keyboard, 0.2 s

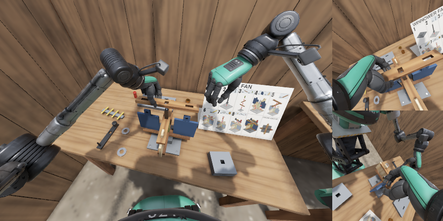R 177 255 286, 0 100 0, -96 0 -28, 11, tips 15 34 124, 24 60 125, 7 60 125, -10 40 66, -21 39 60. L -37 305 341, 22 97 -5, -17 -1 -99, 30, tips 14 -25 124, 24 -70 125, 7 -70 124, -10 -43 56, -22 -42 51. Base. Head -3 41. Camera 590, 0 73 69, 100 -1 0

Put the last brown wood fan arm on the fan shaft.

L> a1 f10 x15
